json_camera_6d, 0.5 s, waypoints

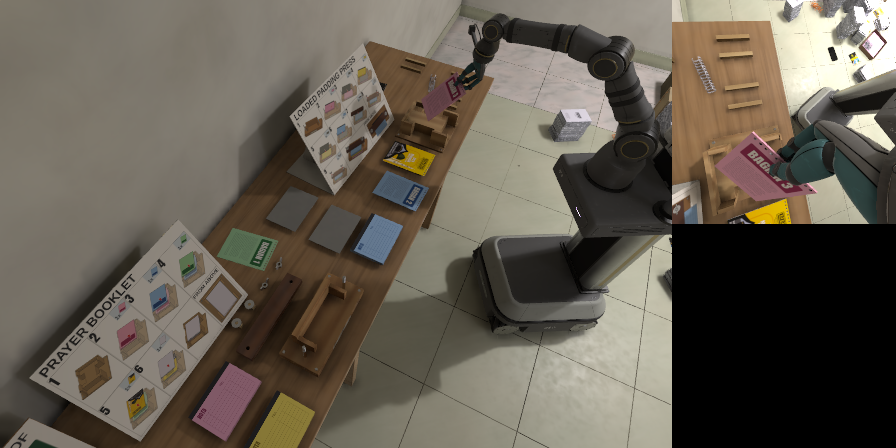R 405 -461 1418, -71 43 56, 70 34 62, 0, tips 13 34 105, 18 44 106, 3 45 105. Base. Camera 1097, 0 -57 -82
{"arm": {"position": [0.405, -0.461, 1.418], "rotation": [-0.073, -0.836, 0.543, 0.705, 0.342, 0.621], "gripper": 0.000, "thumb": [0.013, 0.034, 0.105], "index": [0.018, 0.044, 0.106], "middle": [0.003, 0.045, 0.105]}, "base": [0.000, 0.000, 0.000]}

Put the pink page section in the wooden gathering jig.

{"arm": {"position": [0.405, -0.462, 1.418], "rotation": [-0.072, -0.837, 0.543, 0.705, 0.342, 0.621], "gripper": 0.000, "thumb": [0.016, 0.046, 0.101], "index": [0.017, 0.036, 0.102], "middle": [0.004, 0.042, 0.103]}, "base": [0.082, 0.110, -0.203]}
